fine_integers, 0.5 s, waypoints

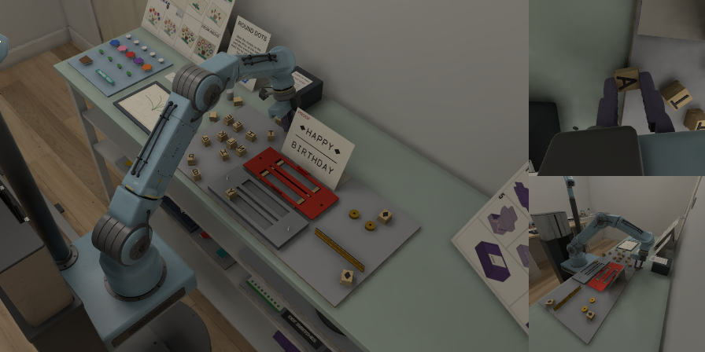R 674 27 33, -4 -35 -94, -95 -29 15, 23. Camera -190 -774 1087, 46 49 -74, 73 -68 0
67390,2715,3305,22879,-16474,2521,2328

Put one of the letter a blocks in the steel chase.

67391,2715,4506,22961,-16468,2402,1290
